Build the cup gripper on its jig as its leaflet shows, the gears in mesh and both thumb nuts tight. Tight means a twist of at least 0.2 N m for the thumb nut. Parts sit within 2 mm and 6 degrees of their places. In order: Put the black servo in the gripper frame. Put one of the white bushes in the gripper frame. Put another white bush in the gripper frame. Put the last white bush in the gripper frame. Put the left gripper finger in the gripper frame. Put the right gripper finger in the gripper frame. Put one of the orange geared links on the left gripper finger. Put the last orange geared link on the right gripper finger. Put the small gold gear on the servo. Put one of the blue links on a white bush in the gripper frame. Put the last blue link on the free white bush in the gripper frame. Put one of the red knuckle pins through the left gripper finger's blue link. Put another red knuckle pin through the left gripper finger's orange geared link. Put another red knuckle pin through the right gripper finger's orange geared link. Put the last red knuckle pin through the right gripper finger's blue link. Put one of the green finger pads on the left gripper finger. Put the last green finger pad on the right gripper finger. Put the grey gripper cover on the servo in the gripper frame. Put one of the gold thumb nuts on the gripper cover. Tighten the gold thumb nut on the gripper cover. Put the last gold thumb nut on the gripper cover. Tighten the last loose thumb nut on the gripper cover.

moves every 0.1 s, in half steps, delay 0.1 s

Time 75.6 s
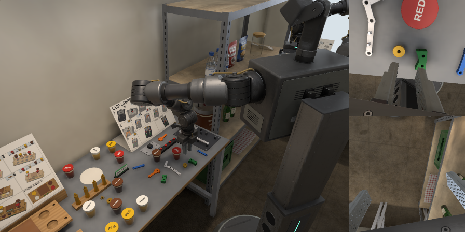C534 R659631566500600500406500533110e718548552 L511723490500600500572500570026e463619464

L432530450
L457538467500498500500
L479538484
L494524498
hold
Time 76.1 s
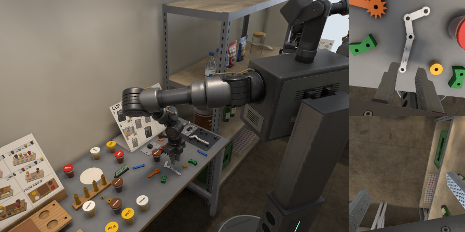C534 R659631566500600500406500533110e718548552 L499731481500600500570500571026e462620452

L502500501
hold
hold
hold
L500522500
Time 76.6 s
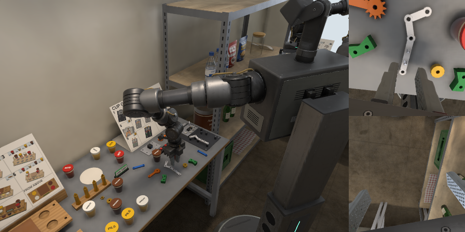C534 R659631566500600500406500533110e718548552 L499731482500600500570500571026e462620452

L502542501
L500560500
L499562502
L500554500
L500538500
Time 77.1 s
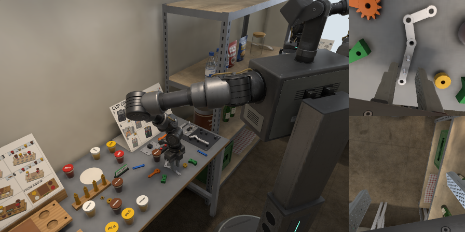C534 R659631567500600500406500533110e718548552 L499741482500600500570500571026e463626455

L500522500
L500512500
hold
L500502500
hold
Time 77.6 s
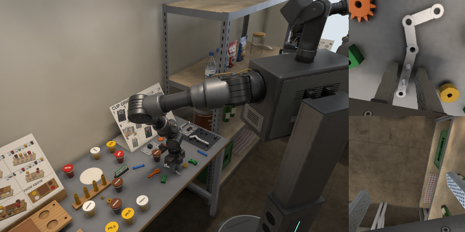C534 R659631567500600500406500533110e718548552 L499747482500600500570500571026e465630457

L500500500500500500474
hold
hold
hold
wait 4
L500476500e494482500
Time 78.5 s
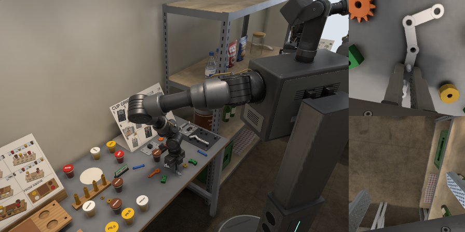C534 R659631567500600500406500533110e718548552 L499747482500600500570500571011e465630457

L500450500
L500416500
L506400502
L526406525500498500500
L549426551499494502500
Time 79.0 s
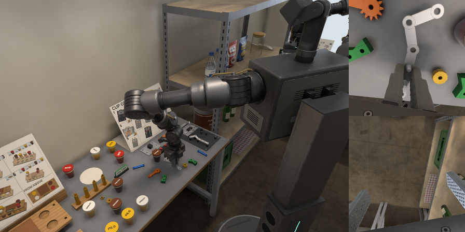C534 R659631566500600500406500533110e718548552 L499731482500600501570499571011e462620453

L560452580499492502500e518490609
L560474598499492502500e531496628
L556488608498494499500
L556496608500496500500
L563498601500496500500
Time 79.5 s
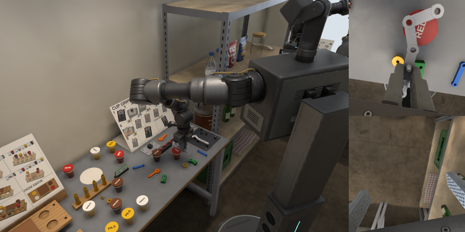C534 R660631567500600500406500533110e718548552 L513722503500600500566500575011e469619481

L570498593
L579498588
L587500582e576508601
L593502579502498501500
L591502578
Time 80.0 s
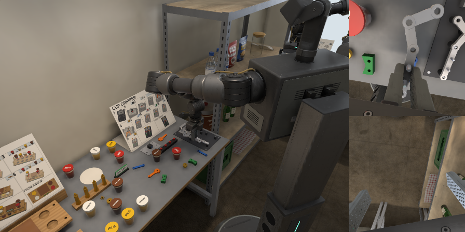C534 R659631567500600500406500533110e718548552 L531722525500600500565500576011e486622506

L586504581
L580510584
L571516592
L560524593501498498500
L545540582
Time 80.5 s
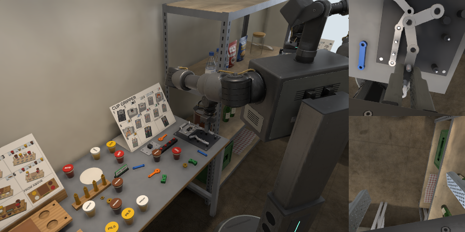C534 R659631566500600500406500533110e718548552 L551724546499600500564500577011e507626522

L529556560e568534525
L513560533e548532513
L502550513
L496530499
L497512497
